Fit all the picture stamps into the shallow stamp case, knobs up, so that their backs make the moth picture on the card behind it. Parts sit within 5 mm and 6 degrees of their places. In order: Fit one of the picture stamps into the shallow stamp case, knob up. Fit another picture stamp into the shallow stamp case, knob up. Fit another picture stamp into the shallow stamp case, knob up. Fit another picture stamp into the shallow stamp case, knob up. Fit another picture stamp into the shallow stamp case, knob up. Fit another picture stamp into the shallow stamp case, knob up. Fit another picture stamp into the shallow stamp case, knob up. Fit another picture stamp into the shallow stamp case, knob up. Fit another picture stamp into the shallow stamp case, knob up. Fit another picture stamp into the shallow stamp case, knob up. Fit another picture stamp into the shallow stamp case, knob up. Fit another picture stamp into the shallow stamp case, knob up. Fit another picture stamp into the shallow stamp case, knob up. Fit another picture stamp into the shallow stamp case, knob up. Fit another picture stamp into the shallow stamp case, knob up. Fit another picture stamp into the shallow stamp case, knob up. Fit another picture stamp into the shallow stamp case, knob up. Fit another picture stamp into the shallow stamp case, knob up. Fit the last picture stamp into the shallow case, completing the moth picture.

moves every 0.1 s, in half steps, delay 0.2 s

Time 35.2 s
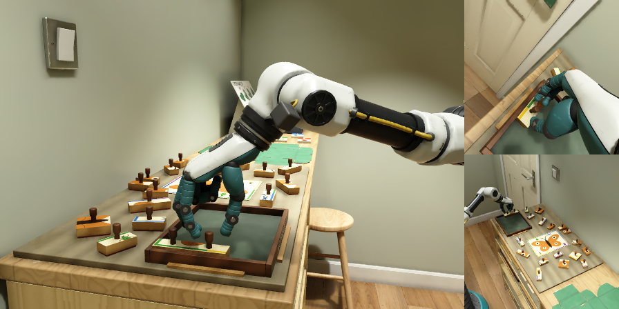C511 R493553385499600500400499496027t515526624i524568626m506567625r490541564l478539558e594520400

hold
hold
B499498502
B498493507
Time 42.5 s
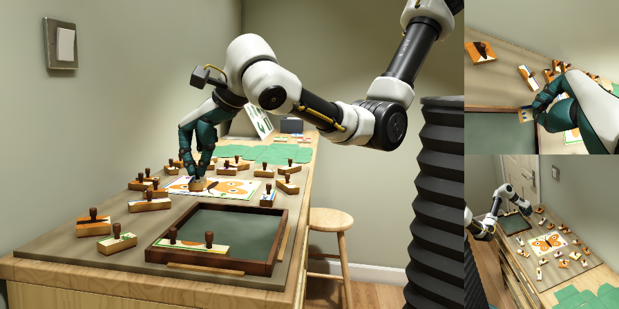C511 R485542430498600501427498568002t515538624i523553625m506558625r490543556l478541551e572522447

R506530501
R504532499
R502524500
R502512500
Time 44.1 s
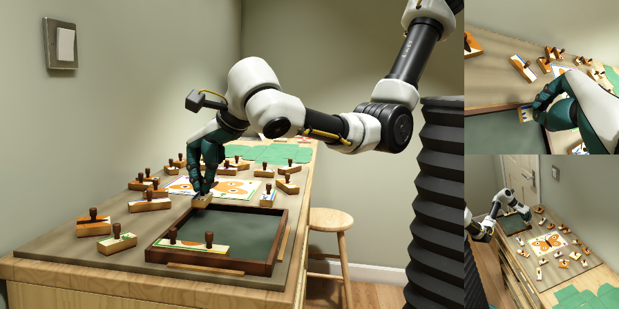C511 R487550432495600503436494577002t515538624i523552625m506558625r490543556l478541551e575524447

R504506499
R504506499
R502506502
R501506504
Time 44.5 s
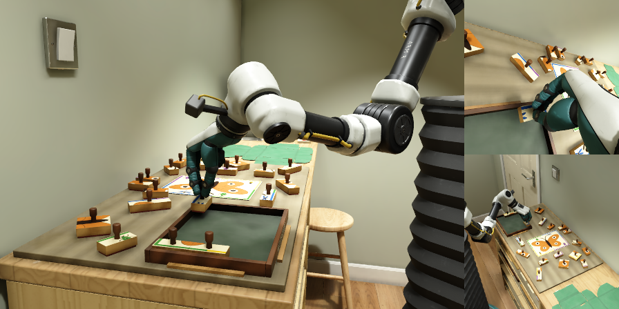C511 R486552432494600504436494577002t515538624i523552625m506558625r490543556l478541551e575524447

R499506506
R499508504
R500508502
hold
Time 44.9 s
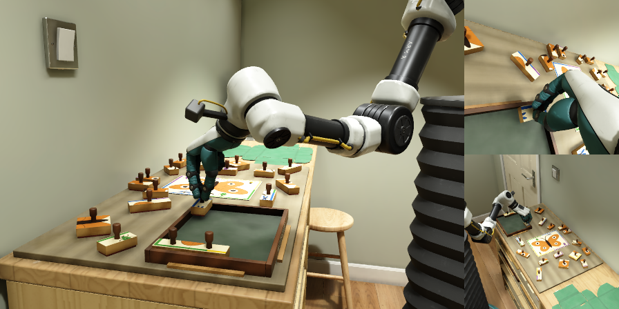C511 R486554432494600503436494577002t515538624i523552625m506558625r490543556l478541551e575524448

hold
hold
Rt500505498i500499499m500496498
Rt500499500i500499500m500499500
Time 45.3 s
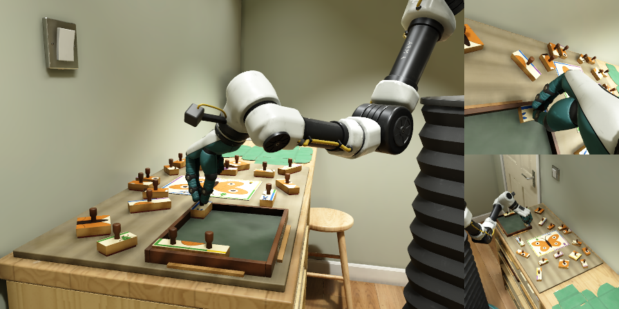C511 R486556433494600503436494577002t515538624i523553625m506558625r490543556l478541551e575524448

Rt500498500i500502500m500502500
Rt500496500i500504500m500504500
Rt500490500i500513501m500511500r500499502l500499501
Rt500489500i501515500m500511500r501497503l501497503
Rt500492500i500511500m500505500r500499505l501498505
Rt500497500i500504500m500499500r500499503
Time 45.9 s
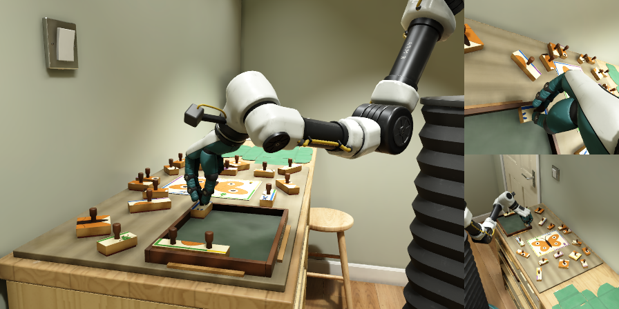C511 R486556433494600503436494577012t515533624i524558625m506563625r490543556l478541551e575524448

Rr499501505
Ri500499500r500499505l500501503
R502492500r500499505
R502484500l500500502
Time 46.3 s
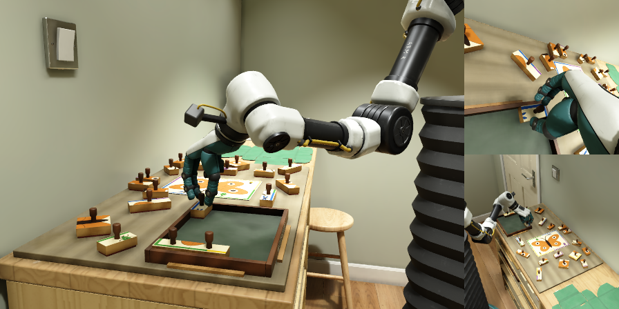C511 R486556433494600503436494577027t515526625i524568626m506568625r490541561l479539556e575524448

R502472502l500500501
R503462504l500500501
R498462513500502500500l501500501
R495470529498508500500
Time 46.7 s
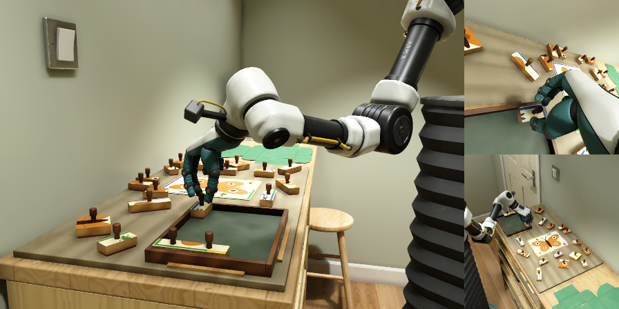C511 R486554433494600503436494577026t515526625i524567625m506567625r490540566l478540558e575524448

R489482553498514500500
R486490580498520500500
R482494601498526498500
R482496615498530498500
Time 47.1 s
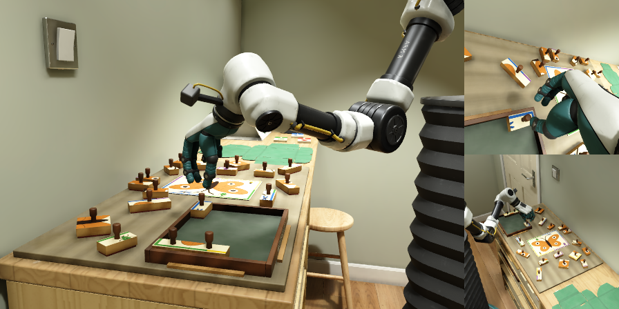C511 R485549436494600503439494579026t515526625i524567625m506567625r490540566l479540559e572524451

R484496623498532498500
R486496623500532498500
R488494622500532500500
R492496621498532498500
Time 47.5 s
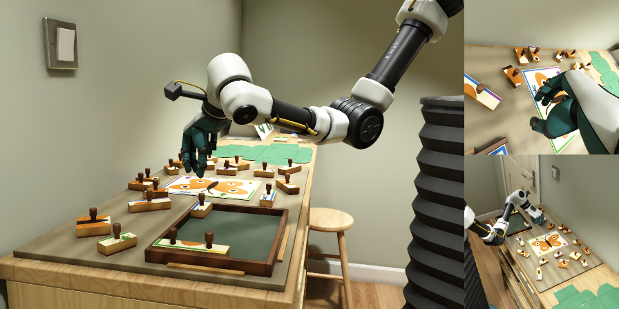C511 R481548460496600502456496590026t515526625i524567625m506567625r490540566l479540559e565523467

R494496623498532498500
R496494623498532498500
R499496626500532498500
R503496626500532498500
